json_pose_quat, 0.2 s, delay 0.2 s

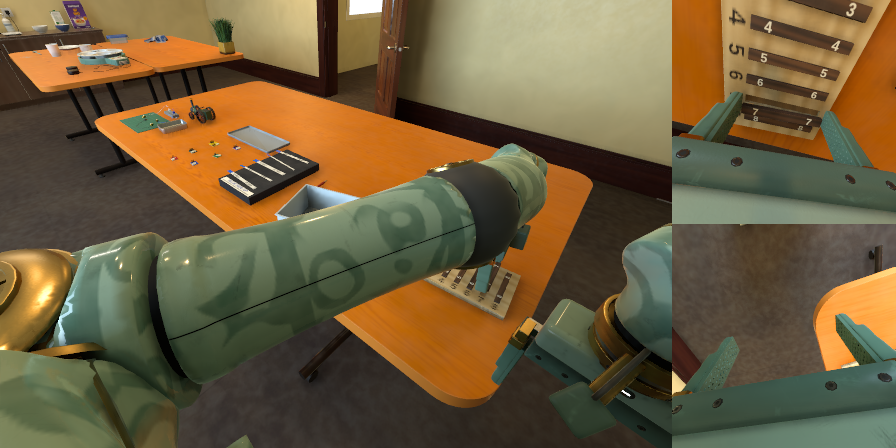R 438 -2 887, 0 -1 -100, 0 100 -1, 110. L 695 165 777, 0 -14 -99, 98 18 -3, 89. Camera 197 64 1224, 52 58 -63, 75 -66 0
{"right": {"position": [0.438, -0.002, 0.887], "rotation": [0.001, 0.002, 1.000, -0.005], "gripper": 0.110}, "left": {"position": [0.695, 0.165, 0.777], "rotation": [0.047, 0.636, 0.768, -0.056], "gripper": 0.089}}

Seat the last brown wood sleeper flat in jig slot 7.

{"left": {"position": [0.694, 0.166, 0.772], "rotation": [0.047, 0.640, 0.765, -0.055], "gripper": 0.086}}
